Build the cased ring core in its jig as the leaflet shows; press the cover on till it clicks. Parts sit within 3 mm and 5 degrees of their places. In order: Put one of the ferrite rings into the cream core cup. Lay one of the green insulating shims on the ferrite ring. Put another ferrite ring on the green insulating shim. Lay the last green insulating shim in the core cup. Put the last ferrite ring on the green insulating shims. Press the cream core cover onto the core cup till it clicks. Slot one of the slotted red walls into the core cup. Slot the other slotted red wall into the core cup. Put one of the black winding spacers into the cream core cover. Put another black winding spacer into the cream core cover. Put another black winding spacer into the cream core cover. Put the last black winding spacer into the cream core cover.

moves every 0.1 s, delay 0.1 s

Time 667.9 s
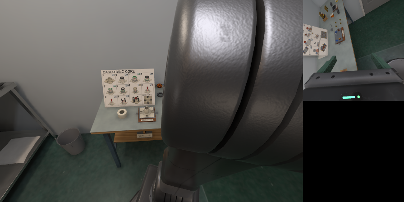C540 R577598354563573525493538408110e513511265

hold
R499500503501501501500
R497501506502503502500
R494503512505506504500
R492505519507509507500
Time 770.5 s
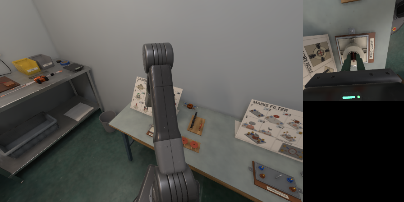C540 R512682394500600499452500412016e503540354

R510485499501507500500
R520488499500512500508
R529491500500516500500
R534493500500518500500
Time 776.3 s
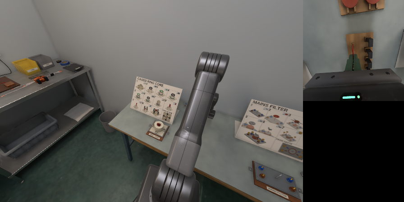C540 R593677397500600500412500548002e553547353

R474474499
R464480500
R456485500
R452490500
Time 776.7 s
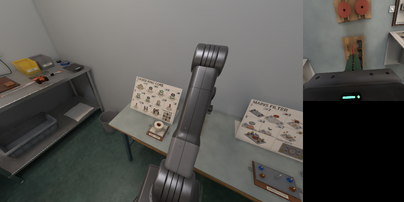C540 R583666397500600500412500548002e545539348

R450494499
R449496499
R449496499501500500500
R449497499
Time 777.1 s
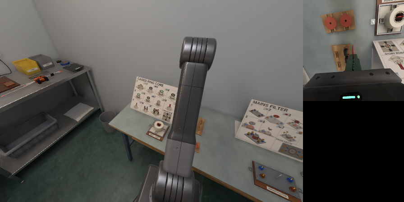C540 R562663397500600500412500548002e532534346

R449497499
R449497499
R450496499
R450497499
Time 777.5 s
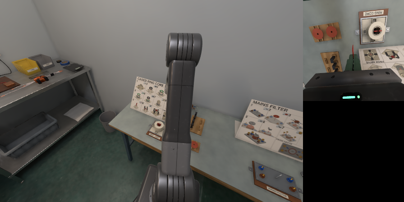C540 R540662397501600500412501548002e520530344

R451499499
R457502499
R466504499
R479506499
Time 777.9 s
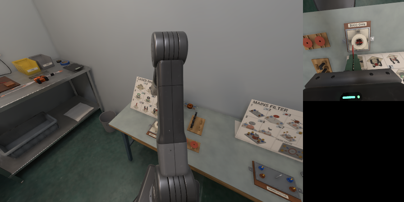C540 R520662397501600500412501548002e509529342

R490507499
R497505499
hold
hold
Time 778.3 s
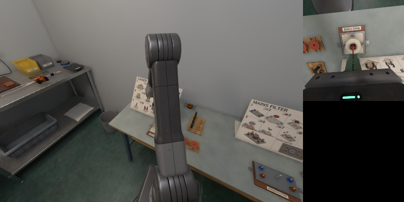C540 R514665397500600500412500548002e506531344

hold
hold
hold
R501499499
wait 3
R501501499
R501503499
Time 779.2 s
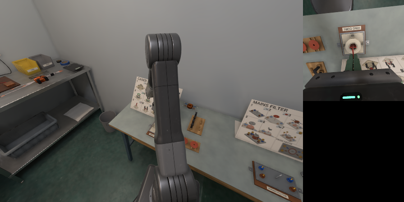C540 R514665398500600500412500548002e506531344

R501504499
R500504498
R500505498
R500505498
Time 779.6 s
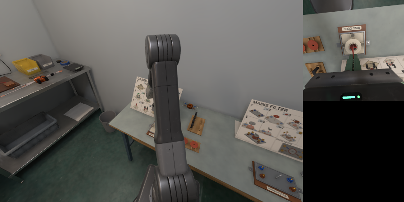C540 R514667397500600500412500548002e506532345

R500504499
R500503499
R501504499
R501504499
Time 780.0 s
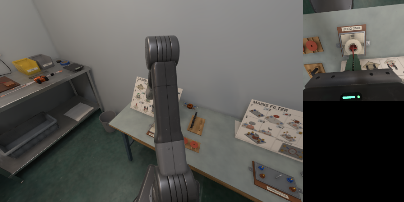C540 R514669397500600500412500548002e506533347

R500504499
R500504499
R500503499
hold
